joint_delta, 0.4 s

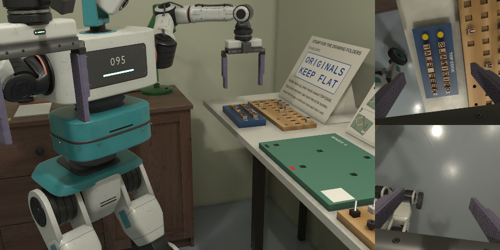R joints 152 52 -131 91 -55 102 -150, 417 -344 287, 0 0 -100, 0 -100 0, 128. L joints 69 139 -68 114 107 -91 -56, 120 587 135, 0 0 -100, 57 82 1, 128. Torso joints 304. Base. Camera 1031 -629 500, -67 67 -33, 71 70 -3

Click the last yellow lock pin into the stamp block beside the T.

done
